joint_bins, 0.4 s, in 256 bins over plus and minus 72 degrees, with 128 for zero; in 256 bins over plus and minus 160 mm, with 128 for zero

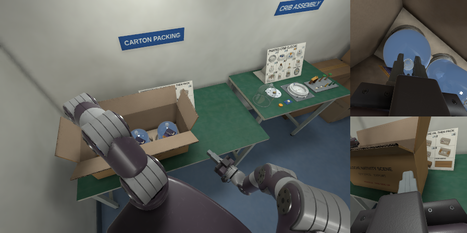R joints -14 60 70 45 -62 -84 5, 401 100 277, 25 97 -7, 97 -25 -1, 0. L joints 82 50 41 64 4 12 -6, 129 664 228, 4 22 -97, 98 -18 0, 22. Torso joints 908. Base. Head 35 52. Camera 3 47 1056, 50 35 -79, 57 -82 0

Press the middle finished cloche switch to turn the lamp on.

128 128 128 128 128 128 128 0 128 129 128 127 128 128 128 33 128 128 128 128 128 128
